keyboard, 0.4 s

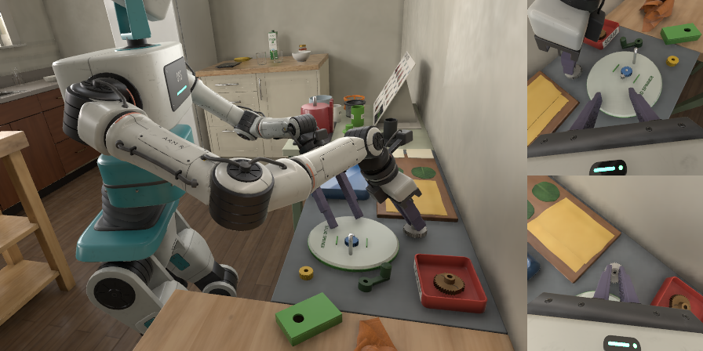R 301 463 684, 51 84 16, 29 0 -96, 17. L 151 466 727, 30 74 -61, -90 0 -44, 64. Base. Camera 497, -4 42 91, 99 10 0

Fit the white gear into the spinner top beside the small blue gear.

R> a24 r55 s11 x16
